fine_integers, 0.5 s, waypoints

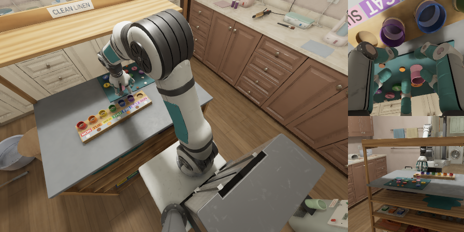R 618 73 93, 22 -4 -98, 94 28 20, 53, tips 0 -34 146, 33 -10 146, 20 27 146, -20 28 146, -33 -11 146. Base. Camera -2 148 676, 43 -30 -85, -58 -82 0
61788,7283,9279,17661,23508,1479,5253,0,-3417,14638,3277,-1011,14616,2005,2741,14634,-2005,2827,14612,-3305,-1107,14647,0,0,0

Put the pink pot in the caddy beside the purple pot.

71996,7262,8204,18901,22615,2792,5234,0,-3374,14664,3285,-1024,14611,1960,2690,14625,-2092,2844,14670,-3346,-1097,14617,-2,0,0
